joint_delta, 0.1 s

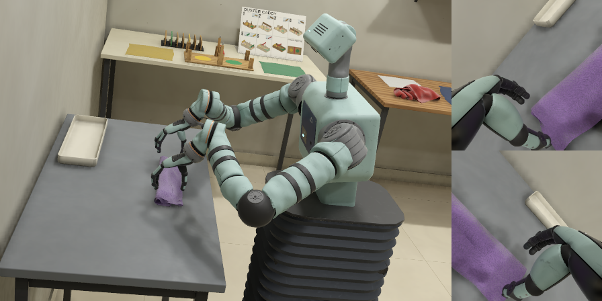R joints 49 37 -34 118 71 -124 99, 505 -133 58, 0 0 -100, 100 0 0, 62, tips 13 2 105, 18 76 105, 3 76 105. L joints 58 44 -46 117 73 -116 105, 506 118 58, 0 0 -100, -100 0 0, 62, tips 12 -2 104, 18 -76 105, 3 -76 105. Torso joints 226. Base. Camera 583 1605 811, -13 -91 -38, -98 8 16

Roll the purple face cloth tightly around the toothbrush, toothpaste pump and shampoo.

R494502499505495502500494t500506500i500495500m500495500 L497500498504496499503492t500493500i500505500m500506500 B500500500
